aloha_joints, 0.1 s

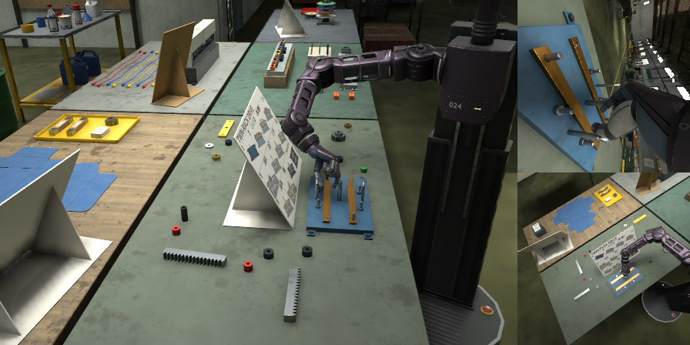R joints 70 73 -90 87 142 -57 -138, 470 -281 65, 52 28 -81, -40 91 6, 12, tips 13 22 104, 13 58 105, 5 36 58, -8 34 51, -18 33 47. Torso joints 710. Base. Camera 1594 204 739, -75 -48 -46, -53 85 -2
[1.224, 1.271, -1.573, 1.518, 2.476, -0.989, -2.401, 0.15, 0.013, 0.022, 0.104, 0.013, 0.058, 0.105, 0.005, 0.036, 0.058, -0.008, 0.034, 0.051, -0.018, 0.033, 0.047, 0.710, 0.000, 0.000, 0.000]

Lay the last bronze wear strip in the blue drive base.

[1.344, 1.309, -1.571, 1.621, 2.330, -0.961, -2.083, 0.19, 0.013, 0.020, 0.105, 0.013, 0.059, 0.105, 0.005, 0.036, 0.060, -0.008, 0.034, 0.053, -0.018, 0.033, 0.048, 0.710, 0.000, 0.000, 0.000]
